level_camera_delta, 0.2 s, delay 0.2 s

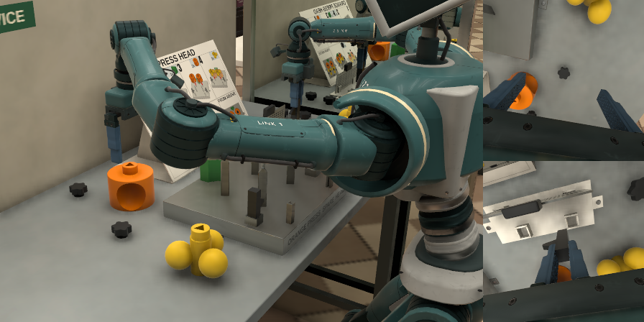R 164 532 1644, 0 100 0, 52 0 86, 17. L -196 435 1061, 0 100 1, -52 0 -86, 110. Base. Camera 644, 0 40 92, 100 -1 0

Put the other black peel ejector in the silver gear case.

R506487401500500500484 L500500500 B500500500
